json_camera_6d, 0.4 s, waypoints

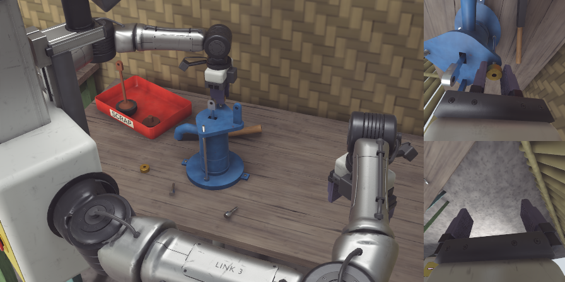R 273 125 1000, 4 79 62, 62 46 -64, 94. L 24 -131 1543, 4 79 62, 35 -59 73, 29. Base. Camera 1083, -4 -79 -62
{"right": {"position": [0.273, 0.125, 1.000], "rotation": [0.786, -0.406, 0.466, 0.617, 0.465, -0.635], "gripper": 0.094}, "left": {"position": [0.024, -0.131, 1.543], "rotation": [-0.936, -0.188, 0.299, 0.351, -0.588, 0.729], "gripper": 0.029}, "base": [0.000, 0.000, 0.000]}

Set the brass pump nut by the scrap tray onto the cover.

{"right": {"position": [0.273, 0.125, 1.000], "rotation": [0.786, -0.406, 0.466, 0.617, 0.465, -0.635], "gripper": 0.094}, "left": {"position": [0.024, -0.118, 1.554], "rotation": [-0.936, -0.187, 0.299, 0.351, -0.591, 0.727], "gripper": 0.019}, "base": [0.000, 0.000, 0.000]}
